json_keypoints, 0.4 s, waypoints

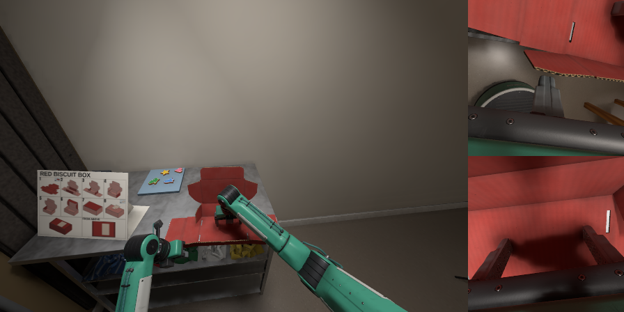R 616 -36 876, 14 0 -99, 0 -100 0, 100. L 482 151 889, 28 -41 -87, -5 -91 42, 0. Base. Camera 141 -9 1545, 85 -9 -52, -11 -99 0
{"right": {"points": [599.2, -35.8, 994.7, 616.1, 24.2, 875.9, 616.6, -95.7, 875.9]}, "left": {"points": [447.8, 199.8, 992.9, 481.4, 141.5, 893.0, 482.3, 159.7, 884.7]}, "base": [0.0, 0.0, 0.000]}

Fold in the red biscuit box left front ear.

{"right": {"points": [598.6, -36.6, 983.1, 615.2, 23.8, 864.3, 615.8, -96.5, 864.2]}, "left": {"points": [499.3, 203.2, 1001.1, 532.8, 144.9, 901.2, 533.7, 163.2, 892.9]}, "base": [-0.1, 0.1, 0.000]}
